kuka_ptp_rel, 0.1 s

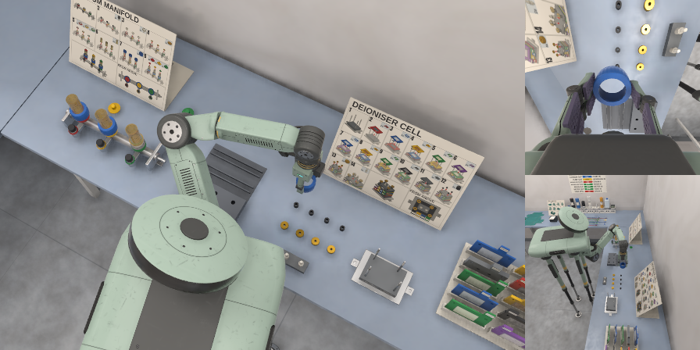R joints -39 114 62 124 55 97 -167, 511 -177 203, 1 -1 -100, -96 26 -1, 55. Torso joints 603. Base. Camera -153 -246 1771, 38 12 -92, 25 -97 -2

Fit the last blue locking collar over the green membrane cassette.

PTP_REL {A1 -4.38, A2 -0.65, A3 -1.53, A4 0.81, A5 -0.64, A6 1.00, A7 -0.14}
GRIP(47.2)
